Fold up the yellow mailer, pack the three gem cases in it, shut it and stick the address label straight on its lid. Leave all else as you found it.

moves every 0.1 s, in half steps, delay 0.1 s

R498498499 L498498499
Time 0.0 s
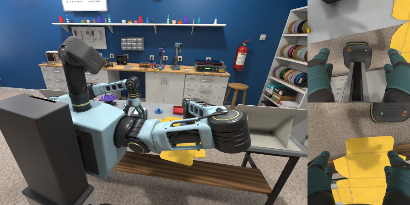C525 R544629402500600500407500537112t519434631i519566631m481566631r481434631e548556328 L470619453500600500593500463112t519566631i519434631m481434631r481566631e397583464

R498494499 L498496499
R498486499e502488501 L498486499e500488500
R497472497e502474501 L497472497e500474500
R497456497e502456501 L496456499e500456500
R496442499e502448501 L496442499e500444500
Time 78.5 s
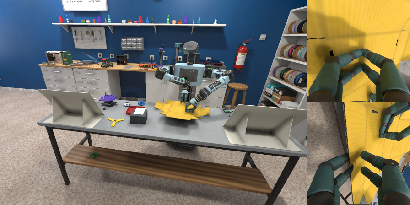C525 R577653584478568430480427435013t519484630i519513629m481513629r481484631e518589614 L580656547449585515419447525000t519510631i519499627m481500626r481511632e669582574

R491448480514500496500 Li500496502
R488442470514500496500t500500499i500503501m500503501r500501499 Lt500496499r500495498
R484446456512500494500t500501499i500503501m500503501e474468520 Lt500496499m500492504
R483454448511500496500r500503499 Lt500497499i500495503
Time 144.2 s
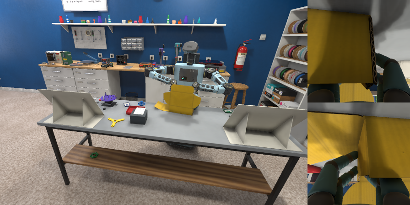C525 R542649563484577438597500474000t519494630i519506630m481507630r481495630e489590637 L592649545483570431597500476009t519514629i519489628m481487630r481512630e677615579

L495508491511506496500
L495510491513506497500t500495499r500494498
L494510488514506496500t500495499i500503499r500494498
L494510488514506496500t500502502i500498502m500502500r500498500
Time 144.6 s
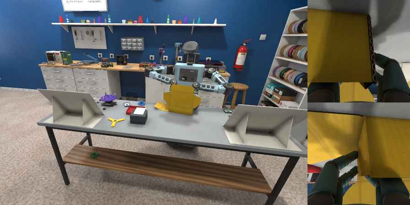C525 R542649563484577438597500474000t519494630i519506630m481507630r481495630e489590637 L592650544482574435596500473008t518513629i519490628m481487630r481511630e678614579

L493512487514506496500t500500501i500503500m500507498r500495498
L494512488513508497500i500503500e500490497
L494510488513508497500t500500499i500502500m500503499r500497499
L496510489511506496500t500498499i500502499m500503499r500494498
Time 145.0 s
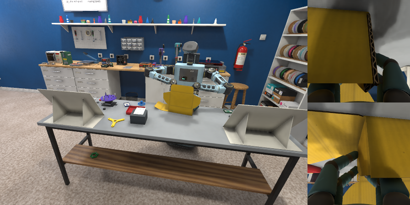C525 R542649563484577438597500474000t519494630i519506630m481507630r481495630e489590637 L591651543481579441595500470008t518514630i519490629m481490630r481512630e677613579

L498510490508504496500t500491496i500512494m500513494r500484493
L502508494t500484493i500523487m500524487r500473485
Lt500482491i500525485m500527484r500470482
Lr500471482
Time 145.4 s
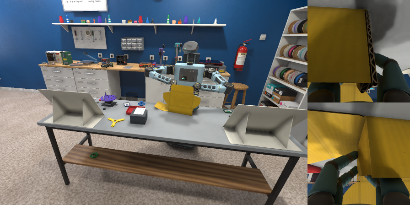C525 R542649563484577438597500474000t519494630i519506630m481507630r481495630e489590637 L591652542481581445595500467004t518511629i519492628m481491629r481510629e677612579

Lt500485492i500525484
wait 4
L501504498500504500500t500488494i500521488m500523487r500476486
L502506501496506502500t500490495i500519489m500520489r500478488
L502506501493506502500t500491496i500517491m500518491r500480490
L502508501490504502500t500492497i500516492m500517492r500481491
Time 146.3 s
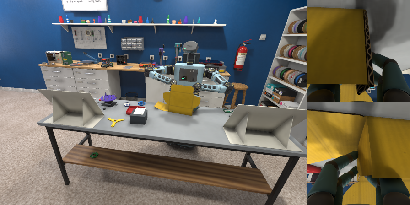C525 R542649563484577438597500474000t519494630i519506630m481507630r481495630e489590637 L591652542479580444594500466004t518511628i519491628m481491629r481510629e678612579

L502510501490502502500t500493497i500515492m500516492r500482491
L503512503489502504500i500514493m500515493r500483491
L503512503489502504500t500494497m500514493
L503512503490500502500t500494498i500513494
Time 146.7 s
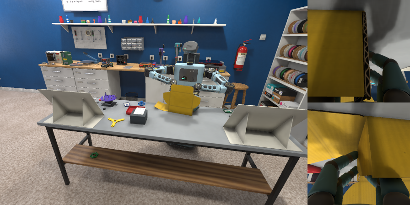C525 R542649563484577438597500474000t519494630i519506630m481507630r481495630e489590637 L591652542477576439593500464004t518511628i519491628m481490630r481510630e680613580

hold
L502512501497500500500
Lm500513494r500483492
hold
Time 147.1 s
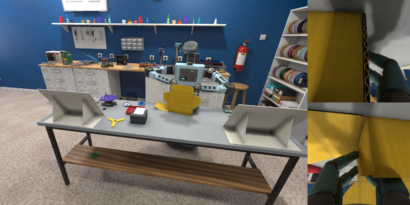C525 R542649563484577438597500474000t519494630i519506630m481507630r481495630e489590637 L591652542476574438593501464004t518511628i519491628m481490630r481510630e680613580

Rt499519489i501469478m501469479r501531478 Lt500495498i500512495
hold
L502510501498500499500t500497499i500506497m500507497r500491496
L502504501505500497500t500500501i500501500m500500499r500500499
L501500498513500493500t500502500i500498500m500498500r500502500
L500498497523500490500
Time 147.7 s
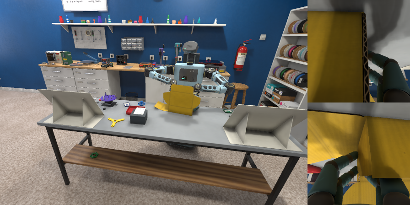C525 R542649563484577438597500474000t518494630i519507630m481507630r481495630e489590637 L591652542477576439593500464006t518512629i519490628m481489630r481512630e680613580

L500494497523500490500
hold
L501496498508500496500
Lt500498500i500502499
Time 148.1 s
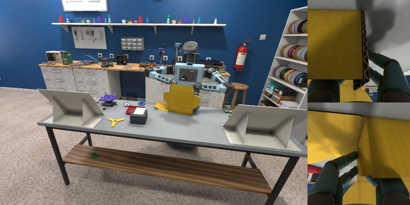C525 R542649563484577438597500474000t518494630i519507630m481507630r481495630e489590637 L591652542480583448593500464010t518513628i519487629m481487630r481513630e677612579

Li500503499
L500500500
Li500504499
Lm500502499
Li500504498
L498502496i500504498
L496504492499500502500
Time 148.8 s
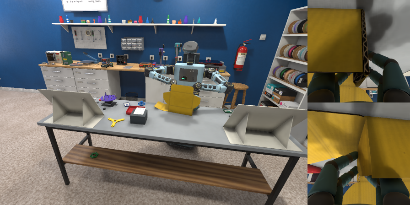C525 R542649563484577438597500474000t518494630i519507630m481507630r481495630e489590637 L591652542481584449593500464008t518512628i519488629m481488630r481513630e677612578

L495506491i500504498
L496506489t500498500
L496508489497500500500
L496508489t500505502i500495503m500497501r500498501
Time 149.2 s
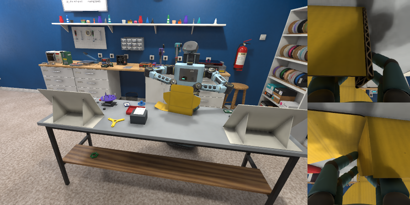C525 R542649563484577438597500474000t518494630i519507630m481507630r481495630e489590637 L590652540480583448593500464007t518512629i519489627m481488629r481513630e677612578

Lt500506502i500493503
Li500493503r500497501
L501502498t500498500i500501501m500505499r500495498
Lt500487495i500515494m500518492r500482491
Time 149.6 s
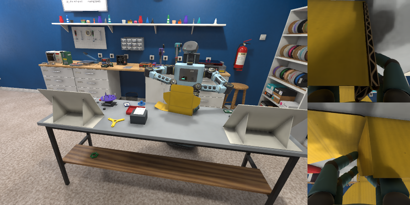C525 R542649563484577438597500474000t518494630i519507630m481507630r481495630e489590637 L590653539480583448593500464015t518518631i519486629m481486630r481512631e676612578

Lt500479491i500527486m500529484r500472482
Lt500481490i500528484m500529482r500470480
L500500500t500485492i500524486
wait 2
L500500503492502504500t500487494i500522488m500525485r500474484
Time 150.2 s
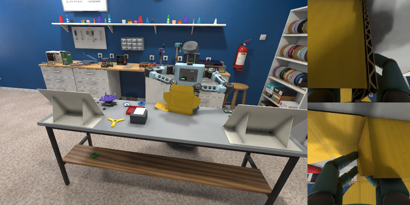C525 R542649563484577438597500474000t518494630i519507630m481507630r481495630e489590637 L590653539480583448593500464003t518510628i519491628m481490629r481509630e676612578

L501502506485502506500t500489495i500520490m500523487r500476486
L501504506478502508500i500518490m500522488r500478487
L501506506478500508500t500490496i500517492m500521489
L502506504478500508500t500490496i500516493m500520489
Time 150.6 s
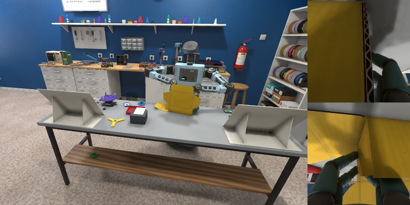C525 R542649563484577438597500474000t518494630i519507630m481507630r481495630e489590637 L590653539477577441593500464003t518510628i519491627m481491630r481510630e679613580

L501508506478500508500t500491496i500515493r500478487
L501508506478500508500i500515493
L501510506478500508500
L499512504479500507500m500519489r500479488
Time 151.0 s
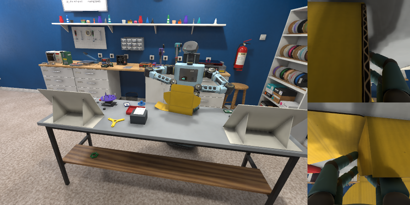C525 R542649563484577438597500474000t518494630i519507630m481507630r481495630e489590637 L591652540475574438593501464004t518510628i519491628m481490630r481510630e680614580

Lm500518490r500480489
hold
hold
L499510502481500505500
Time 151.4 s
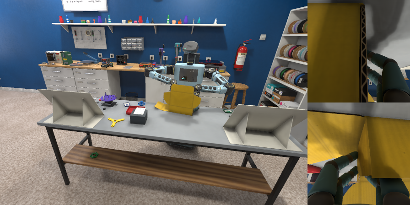C525 R542649563484577438597500475000t518494630i519507630m481507630r481495630e489590637 L591653540475574438593501463004t518510628i519490628m481490630r481510630e681614580

hold
hold
hold
L496510499496498499500
Rt501518490i500468477 L495506496508498493500
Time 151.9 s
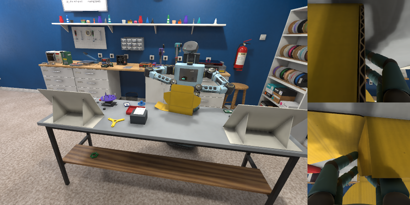C525 R542649563484577438597500474000t518494630i519507630m481507630r481495630e489590637 L591652540474574438593501463004t518510628i519490628m481490630r481510630e681614580

L495504493519498489500
L495502493523498488500
L495502493519500492500
hold
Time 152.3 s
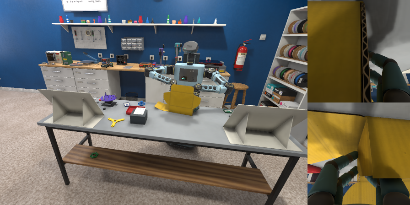C525 R542649563484577438597500474000t519494630i519506630m481507630r481495630e489590637 L591653540479582446593500464004t518511628i519490628m481491629r481510630e677612579

Lm500516492
L497504500
hold
hold
L497500500t500495498i500508497m500508497r500490496e495492496
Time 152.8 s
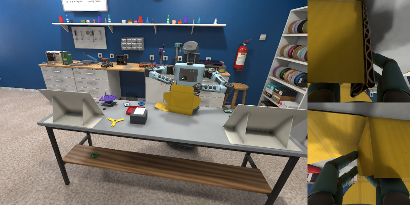C525 R542649563484577438597500474000t519494630i519506630m481507630r481495630e489590637 L590653539479583448593500464004t518511629i519491628m481491628r481510630e677612579

L497496500t501500500i500499500m500500499r500499500
Lt500502500i500498500m500498500r500502500
Lt500504500i500496500m500496500r500504500
Lt499511500i500488500m500488501r500512500
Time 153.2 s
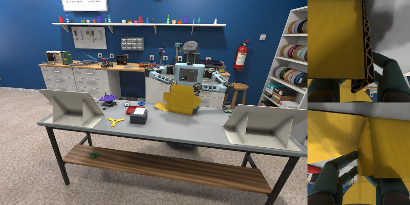C525 R542649563484577438597500474000t519494630i519506630m481507630r481495630e489590637 L590652539479583449593500463010t519514629i519488629m481488629r481513630e677611578

L500500500501500498500t500514501i500485501m500485501r500514500
L500500500t500510502i500485502m500487502r500512501
Li500488502m500493502r500506501
Li500492501
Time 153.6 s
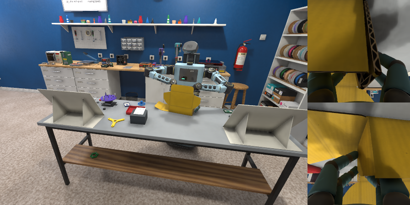C525 R542649563484577438597500474000t519494630i519506630m481507630r481495630e489590637 L590652539480584449593500463039t518526631i519472631m481475630r481526631e676611578

hold
hold
Li500501500
Li500503500
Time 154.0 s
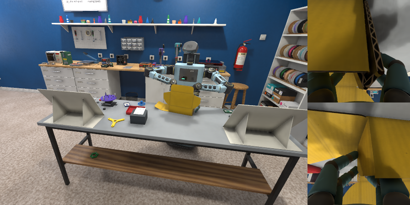C525 R542649563484577438597500474000t519494630i519506630m481507630r481495630e489590637 L590652539480584449593500463043t518526631i519467631m481474631r481526631e676611578

Li500505500
Li500506500
Li500506500
Li500506500
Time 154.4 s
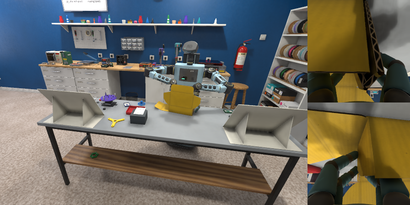C525 R542649563484577438597500474000t519494630i519506630m481507630r481495630e489590637 L590652539480584449593500463040t518526631i519470631m481474631r481526631e676611578

Li500506500
Li500506500
Li500506499
hold
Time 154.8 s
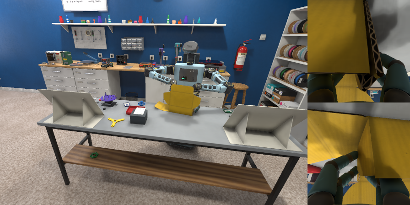C525 R542649563484577438597500474000t519494630i519506630m481507630r481495630e489590637 L590652539480584449593500464037t518526631i519473632m481474631r481526631e676611578

Li500505499
hold
Lt500496500i500503500m500504500r500496500
L500502500496500502500t500496499i500507498m500507498r500493499
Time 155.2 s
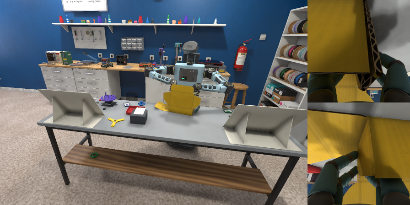C525 R542649563484577438597500474000t519494630i519506630m481507630r481495630e489590637 L590652539480584449593500464035t518526631i519475631m481474631r481526631e676611578

Ri500468476r500530479 L500504500493500502500t500491498i500514496m500514496r500486497
Lt500488496i500521493m500519493r500481494
Lt500488495i500522491m500520492r500481492
Lt500489496i500519492m500517493r500483493
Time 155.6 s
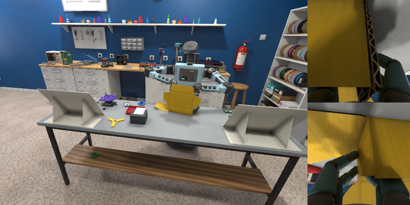C525 R542649563484577438597500474000t519494630i519506630m481507630r481495630e489590637 L590653539479582447593500464009t518514628i519489627m481490627r481512628e677612578

Lt500506504i500491504m500491505r500508504
Lt500507504i500494504m500494504r500505503
Lt500500501i500504500m500504500r500495499
Lt500490496i500517493m500516493r500483493
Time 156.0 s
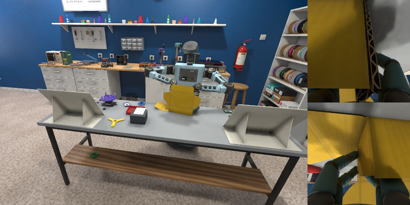C525 R542649563484577438597500474000t519494630i519506630m481507630r481495630e489590637 L590652539479582447593500464016t518518630i519485630m481486630r481515630e677612578

Lt500487495i500520491m500519491r500480491
Lt500491497i500514494m500513494r500484494
L499500502499500502500t500490496i500516492m500517492r500480491
L500500503496500502500
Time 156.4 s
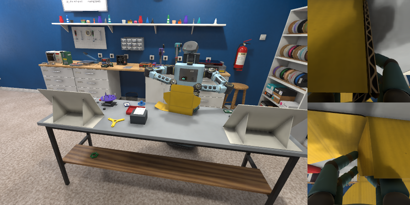C525 R542649563484577438597500475000t519494630i519506630m481507630r481495630e489590637 L590653539479582446593500464004t518512629i519492628m481491628r481511629e677612578

hold
Li500516492m500517491
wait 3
L500502500
L500504500490500502500
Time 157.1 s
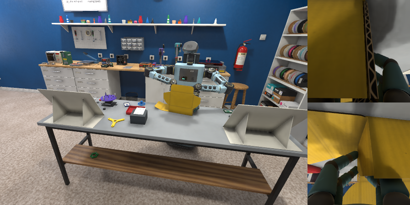C525 R542649563484577438597500475000t519494630i519506630m481507630r481495630e489590637 L590653539479581445593500464004t518512629i519492628m481492629r481511629e678612579

L500508500482500506500
L500512500478500508500
L500514500477500510500
L500518500477500510500r500479489
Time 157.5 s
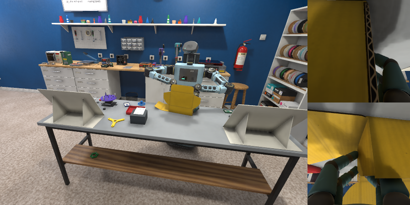C525 R542649563484577438597500474000t519494630i519506630m481507630r481495630e489590637 L590653539476576439593500464004t519512628i519492628m481492629r481512630e679613580

L500520500474500510500i500516492r500480490
L500524500471500510500
L500526500468500511500
L500526500470500512500
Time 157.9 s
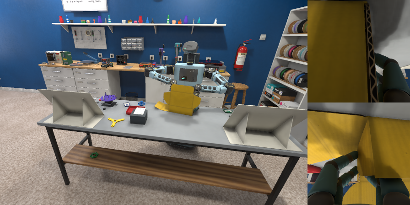C525 R542649563484576438597500475000t519494630i519506630m481507630r481495630e489590637 L590652539475572435593499464004t519512628i519492628m481492629r481512630e680614580

Rt500520488i500470479r500531478
hold
hold
L500534500485500509500
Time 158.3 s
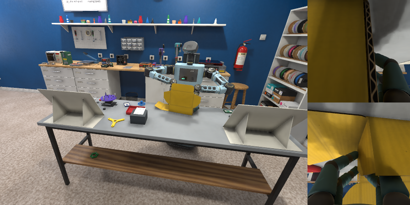C525 R542649563484576437597500475000t519494630i519507630m481507630r481495630e489590637 L590651539474569432593499464004t519512628i519492628m481492629r481512630e680614581

hold
L500534500487500507500
L502528501496500505500
L502522501507500501500
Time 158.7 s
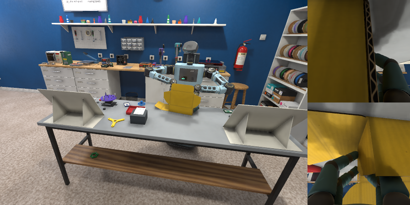C525 R542649563484576437597500475000t519494630i519507630m481507630r481495630e489590637 L590652539475570433593499463004t519512628i519492628m481492629r481512630e680614580

L502516501514500498500
L502506501515500494500
L500504500520500491500
L500502500526500490500
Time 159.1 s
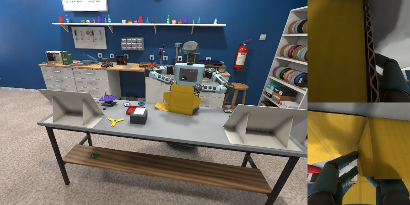C525 R542650563484577438597500475000t519494630i519507630m481507630r481495630e489590637 L590652539477578441593500464004t518512629i519492629m481492628r481511630e678613579

L500504500522500492500
hold
hold
hold
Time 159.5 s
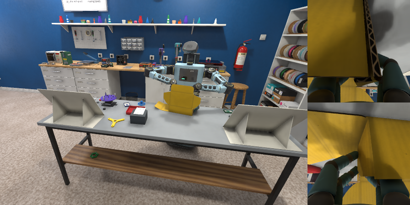C525 R542650563484577438597500475000t519494630i519507630m481507630r481495630e489590637 L590652539480583448593500464004t518512629i519492629m481492628r481512630e677612578

hold
R500506500t500510495i500483491m500483491r500517491
R500500500t500499500i500499500m500499500r500499500
Rt500498500i500502500m500502500r500498500
R500500500t500496500i500504500m500504500r500496500
R500494500t500490500i500511499m500511500r500488500 Li500517491m500516493r500481491
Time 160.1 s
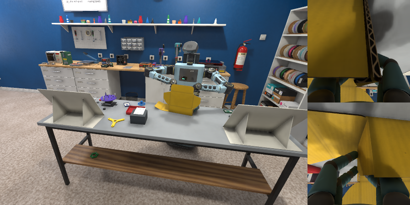C525 R542649563484577439597500475001t519491630i519509631m481509631r481493631e489590637 L590652539480583448593500464004t518512629i519492629m481492628r481512630e677612578

R499482502506502499500t500479500i500522499m500522500r500477500
R500462500521506493500t500483501i500518500m500517500r500480500
R500446500541512487500i500511500m500511500r500488500
R500432500556516481500m500503500
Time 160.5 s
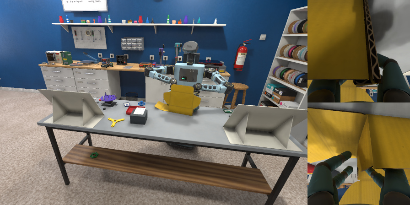C525 R542646563484581444596500473037t519473631i519526631m481527631r481474631e490587636 L590652539480583448593500464004t518512629i519492629m481492628r481512630e677612578

R496428502564516477500
R482426506567512477500
R467430512564506472500t500494500i500506500m500506500r500494500 Li500518490
R460444514542500457500e489498514
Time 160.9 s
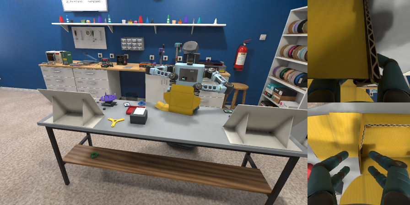C525 R540635564491597477594500465039t519472631i519528631m481528631r481472631e493582632 L590652539480583448593500464004t518512629i519492629m481492628r481511630e677612578

R459458513515496440500e459516551
R456474513494496428500
R447484514485498423500
R427502524482498427500
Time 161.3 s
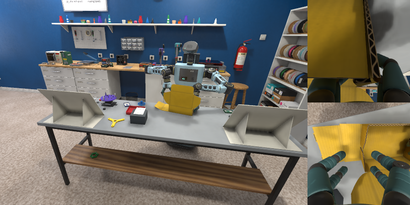C525 R535628566523596487590474466051t519466631i519533631m481534631r481467631e485586643 L590652539480583448593500464004t518512629i519492629m481492628r481511630e677612578

R403522535481498434500
R382544544481500444500
R377564548484500453500
R403596538486502460500e486538568
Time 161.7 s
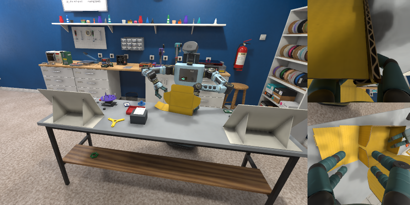C525 R520632571557580478574439471051t519466631i519533631m481534631r481466631e478595661 L590652539480583448593500464004t518512629i519492629m481492628r481512630e677612578

R440620526488500470500
R481604511492500481500 L502506501
R507568501
R528530491
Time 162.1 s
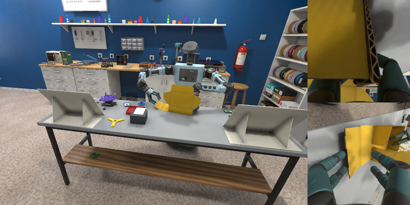C525 R510648575569567474563426476051t519466631i519533631m481534631r481466631e478601665 L590652539480583448593500464004t518512629i519492629m481492628r481512630e677612578

R538510487
R544502484
R541496484 Li500518489m500515492r500482491
R537476486500500497500
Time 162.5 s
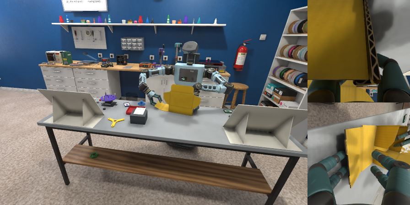C525 R516650573569567474563426476050t519467631i519533631m481534631r481467631e478602663 L590652539480583448593500464004t518512629i519492629m481492628r481512630e677612578

R530454488498500496500
R529436490497500495500
R532432489497500495500
R537436486498500493500 Lt500489495m500514494r500482492
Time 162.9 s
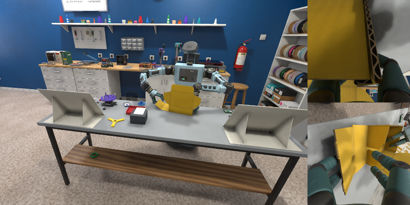C525 R521644571570566473561425476051t519466631i519533631m481534631r481466631e478600662 L590652539480583448593500464004t518512629i519492629m481492628r481512629e677612578

R541442484498500493500
R547452484498500493500
R551458482498500493500e505488478
R556464478497500495500
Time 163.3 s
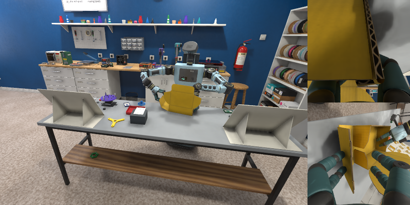C525 R527634568573563472559422477052t519465631i519533631m481534631r481465631e479599659 L590652539480583448593500464004t518512629i519492629m481492628r481512629e677612578

R559468478497500495500
R547480484498500496500r500501500
Rr500501501
hold
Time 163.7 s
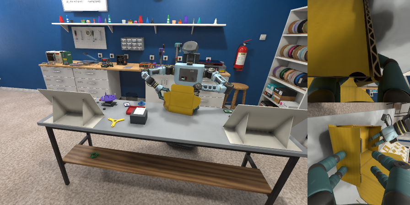C525 R535629565574561472557421478051t519466631i519533631m481534631r481466631e480598656 L590652539480583448593500464004t518512629i519492629m481492628r481512629e677612578

hold
Rr500499501
Rr500498501
R506502499
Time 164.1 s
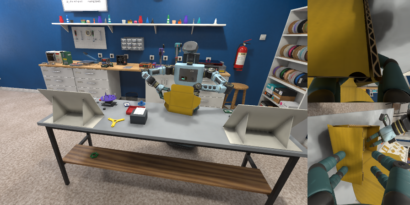C525 R536629565574560471556420478051t519466631i519533631m481534631r481468631e480598656 L590652539480583448593500464004t518512629i519492629m481492628r481512629e677612578

R522498492500500503500r500497500
R547492484502502507500r500497500
R566492476506502512500
R573496474506500518500 Li500519489r500483493
